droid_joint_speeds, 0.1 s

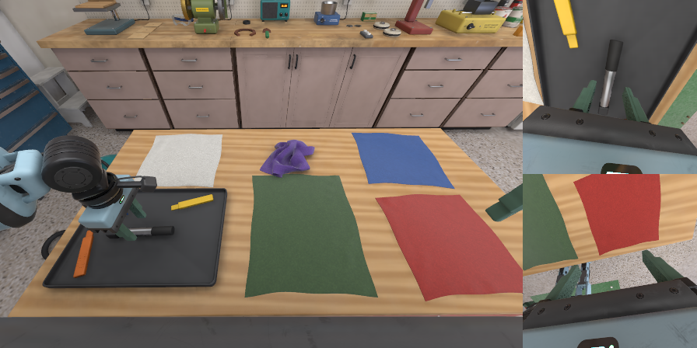R joints -3 93 48 128 107 -107 42, 323 -410 1098, 0 -1 -100, 0 -100 1, 110. L joints 100 66 -87 124 82 -86 -32, 395 300 916, 0 0 -100, -100 0 0, 48. Torso joints 446. Base. Head 0 49. Camera 169 0 1357, 66 0 -75, 0 -100 0

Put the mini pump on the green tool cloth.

[0.00, 0.00, 0.00, 0.00, 0.00, 0.00, 0.00, 0.00, -0.17, -0.04, -0.07, -0.07, -0.18, 0.15, -0.01, 0.61, 0.000, 0.000, 0.000, 0.00, 0.00, 0.00]
